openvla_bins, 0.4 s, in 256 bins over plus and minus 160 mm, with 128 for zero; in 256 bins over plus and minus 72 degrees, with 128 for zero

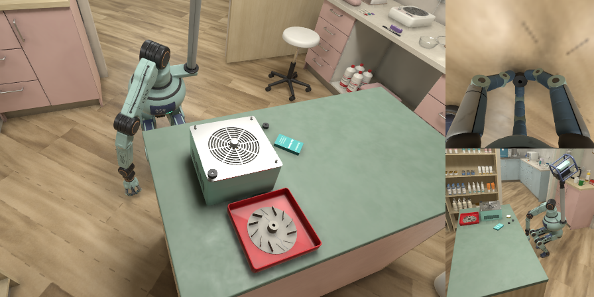R -590 289 1761, -7 68 73, -99 -13 2, 19, tips 0 -18 146, 16 8 146, -15 8 146. Base. Camera 1560, 7 -67 -74

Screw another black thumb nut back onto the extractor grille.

125 111 99 128 128 128 9 128 128 128 128 128 128 128 128 128 128 128 128
